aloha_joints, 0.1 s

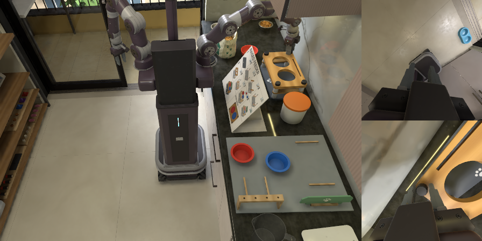R joints 80 45 5 69 0 50 52, 153 -731 133, 3 -17 -99, -73 67 -14, 38. L joints 45 7 35 124 1 15 -6, 241 365 51, 0 0 -100, 64 -77 0, 36. Torso joints 699. Base. Camera -1317 -25 1260, 64 1 -77, -4 -100 -4
[0.778, 0.115, 0.607, 2.158, 0.013, 0.259, -0.098, 0.39, 1.400, 0.793, 0.093, 1.202, 0.001, 0.881, 0.914, 0.40, 0.699, 0.000, 0.000, 0.000]

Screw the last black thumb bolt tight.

[0.778, 0.115, 0.607, 2.158, 0.013, 0.259, -0.098, 0.39, 1.399, 0.797, 0.095, 1.192, -0.004, 0.890, 0.427, 0.40, 0.699, 0.000, 0.000, 0.000]
